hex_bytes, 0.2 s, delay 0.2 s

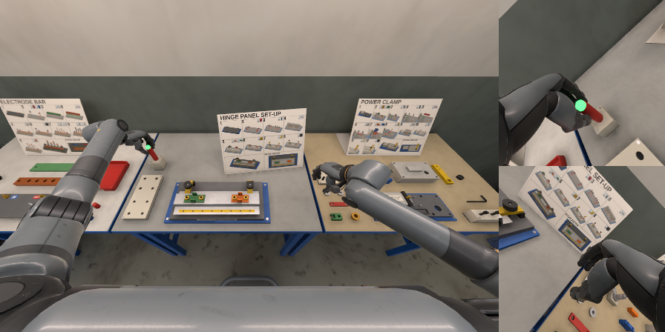R 286 565 353, 0 100 0, -25 0 97, 46, tips 16 15 123, 26 78 125, 6 78 125, -13 40 67. L -487 583 557, 4 100 2, -17 3 -98, 17, tips 17 -28 124, 25 -66 125, 6 -56 125, -14 -43 56. Base. Head 0 52. Camera 716, 0 79 61, 100 0 0

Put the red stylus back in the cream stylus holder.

8008008008008008008508008008008008008008008008008008008008008008008008008007948008378008017BF7FF80079F7FF80280C819800800800800800
